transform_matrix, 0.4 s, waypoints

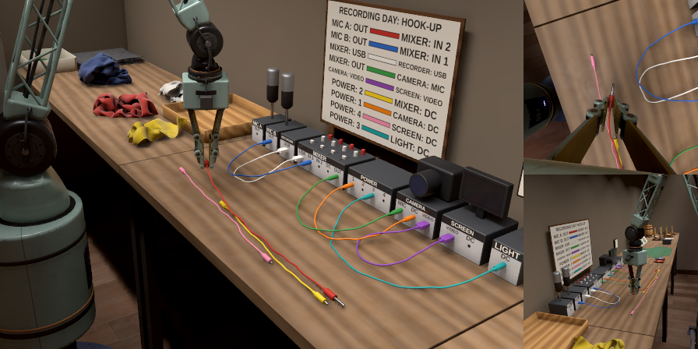R 491 48 85, 1 7 -100, 97 -23 -1, 12. Base. Camera 106 -1404 686, 33 86 -40, 94 -35 1
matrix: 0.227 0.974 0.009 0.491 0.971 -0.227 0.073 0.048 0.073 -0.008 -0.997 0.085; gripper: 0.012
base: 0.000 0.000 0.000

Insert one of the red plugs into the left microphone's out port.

matrix: 0.640 0.766 0.061 0.562 0.761 -0.643 0.083 0.168 0.103 -0.007 -0.995 0.081; gripper: 0.003
